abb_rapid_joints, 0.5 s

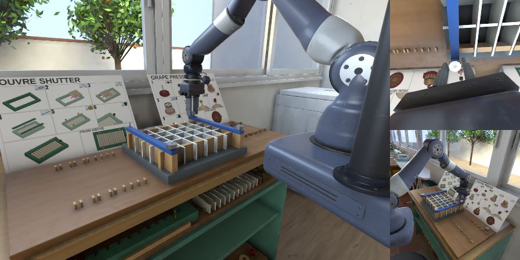R joints -18 54 66 0 59 169, 585 175 122, 0 0 -100, -50 87 0, 34. Torso joints 513. Base. Camera -229 542 317, 87 -40 -29, -42 -91 2
MoveAbsJ [-18.4,54.4,66.4,-0.1,59.2,168.7], vmax, fine, tool0;
g_MoveTo 34.0;
Set_torso [512.8];
Set_base [0.0,0.0,0.0];

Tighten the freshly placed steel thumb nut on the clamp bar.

MoveAbsJ [-18.5,54.5,66.1,-0.2,59.4,128.2], vmax, fine, tool0;
